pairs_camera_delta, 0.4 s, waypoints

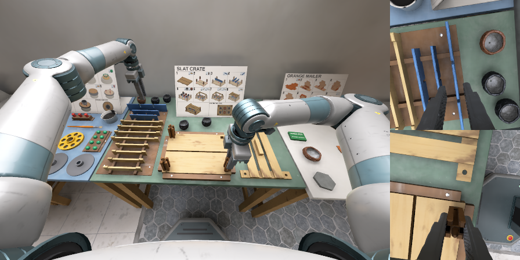R 142 133 535, 0 66 75, -3 75 -66, 27. L -316 -207 791, 0 66 75, 3 -75 66, 30. Base. Head 0 49. Camera 584, 0 -66 -75

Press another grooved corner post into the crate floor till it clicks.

R: position x=+0 y=+8 z=+9 rotation rx=+0.4 ry=-0.4 rz=-0.4 grip=-27 | L: position x=+0 y=+0 z=+0 rotation rx=+0.0 ry=+0.8 rz=+0.5 | base forward=+0 left=+0 turn_left=-0.1 | head pan=-0.5 tilt=+0.0
